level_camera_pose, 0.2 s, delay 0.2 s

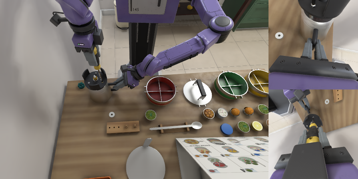R -139 390 352, 0 100 0, -11 0 -99, 33. L -84 612 374, -76 65 -9, -12 0 99, 14. Base. Camera 674, 1 87 50, 100 -1 0
R465597338500600500489500401033 L479653344424565491488500599014 B500500500

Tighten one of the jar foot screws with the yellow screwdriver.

R465598338500600500404500471023 L479653344424564491488500599000
